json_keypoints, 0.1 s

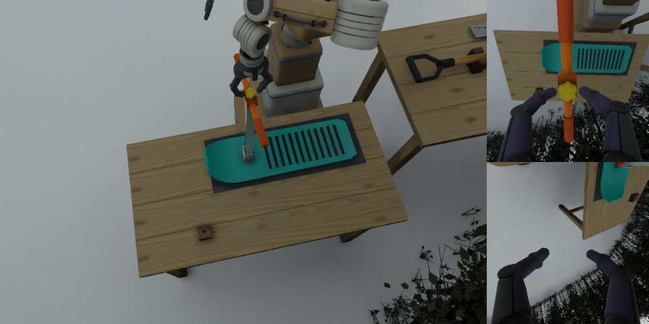R 345 -64 354, 43 36 -83, 13 88 45, 60, tips 0 -38 146, 0 38 147. L 286 397 500, 0 0 -100, -100 -6 0, 36, tips 0 26 146, 0 -26 147. Base. Camera 421 947 1379, -7 -36 -93, -98 21 -1
{"right": {"points": [293.3, -106.6, 453.2, 339.8, -99.0, 335.8, 350.5, -28.5, 371.8], "thumb": [0.0, -38.4, 145.8], "index": [0.0, 38.1, 146.5]}, "left": {"points": [285.3, 397.0, 619.5, 257.9, 395.3, 499.5, 313.3, 398.5, 499.6], "thumb": [0.0, 26.2, 145.6], "index": [0.0, -26.0, 146.8]}, "base": [0.0, 0.0, 0.000]}

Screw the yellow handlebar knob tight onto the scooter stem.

{"right": {"points": [293.5, -106.8, 453.2, 339.9, -99.2, 335.7, 350.6, -28.6, 371.8], "thumb": [0.0, -38.1, 145.9], "index": [0.0, 38.2, 146.4]}, "left": {"points": [285.3, 397.0, 619.4, 258.6, 395.6, 499.3, 312.4, 398.0, 499.4], "thumb": [0.0, 24.3, 146.1], "index": [0.0, -23.5, 146.8]}, "base": [-0.1, 0.0, 0.000]}
